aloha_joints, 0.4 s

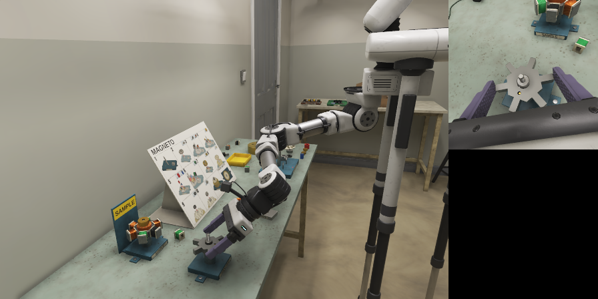R joints -31 81 -92 79 -149 81 86, 586 649 78, 67 38 -63, 50 -87 1, 94. Torso joints 618. Base. Camera 274 1236 551, 38 -87 -31, -92 -39 -4
[-0.542, 1.422, -1.598, 1.375, -2.599, 1.407, 1.498, 0.85, 0.618, 0.000, 0.000, 0.000]

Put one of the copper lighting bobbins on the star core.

[-0.542, 1.423, -1.597, 1.376, -2.597, 1.408, 1.497, 1.00, 0.618, 0.000, 0.000, 0.000]
